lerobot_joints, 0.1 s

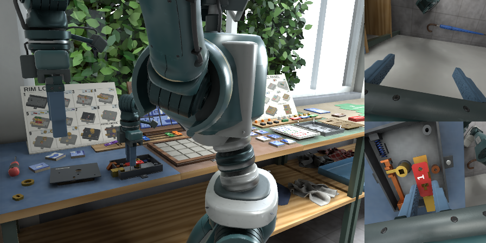R joints 80 53 -106 126 -110 75 -148, 334 -188 48, 1 0 -100, -71 70 -1, 25. L joints 18 128 4 137 133 -79 78, 252 299 319, -1 -1 -100, -64 76 0, 110. Torso joints 406. Base. Camera -84 737 452, 24 -94 -25, -97 -25 2
{"right_j1.pos": 79.8, "right_j2.pos": 52.6, "right_j3.pos": -105.5, "right_j4.pos": 126.1, "right_j5.pos": -109.9, "right_j6.pos": 75.1, "right_j7.pos": -148.1, "right_grip.pos": 23, "left_j1.pos": 17.7, "left_j2.pos": 128.2, "left_j3.pos": 3.9, "left_j4.pos": 137.0, "left_j5.pos": 132.9, "left_j6.pos": -79.3, "left_j7.pos": 78.0, "left_grip.pos": 100, "t1.pos": 406.1, "forward.pos": 0.0, "left.pos": 0.0, "turn_left.pos": 0.0}

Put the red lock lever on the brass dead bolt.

{"right_j1.pos": 78.8, "right_j2.pos": 52.2, "right_j3.pos": -105.9, "right_j4.pos": 125.5, "right_j5.pos": -111.0, "right_j6.pos": 74.4, "right_j7.pos": -147.9, "right_grip.pos": 0, "left_j1.pos": 17.7, "left_j2.pos": 128.2, "left_j3.pos": 3.9, "left_j4.pos": 137.0, "left_j5.pos": 132.9, "left_j6.pos": -79.3, "left_j7.pos": 77.9, "left_grip.pos": 100, "t1.pos": 406.2, "forward.pos": 0.0, "left.pos": 0.0, "turn_left.pos": 0.0}
